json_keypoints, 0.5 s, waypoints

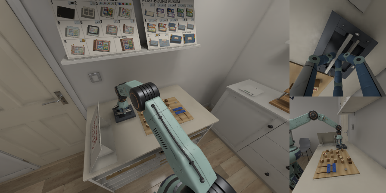R 646 129 49, 6 4 -100, 100 -1 6, 5, tips 0 -14 146, 7 6 144, -6 5 144. Base. Camera 47 177 722, 70 -29 -65, -39 -92 0
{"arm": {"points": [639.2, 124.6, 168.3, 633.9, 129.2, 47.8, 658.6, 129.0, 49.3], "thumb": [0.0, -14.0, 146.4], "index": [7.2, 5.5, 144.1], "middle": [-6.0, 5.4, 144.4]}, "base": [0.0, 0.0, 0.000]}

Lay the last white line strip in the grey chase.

{"arm": {"points": [638.8, 123.6, 159.5, 635.6, 128.3, 39.2, 655.5, 128.3, 40.3], "thumb": [0.0, -4.5, 141.7], "index": [2.0, 0.9, 140.5], "middle": [-0.1, -0.2, 140.0]}}
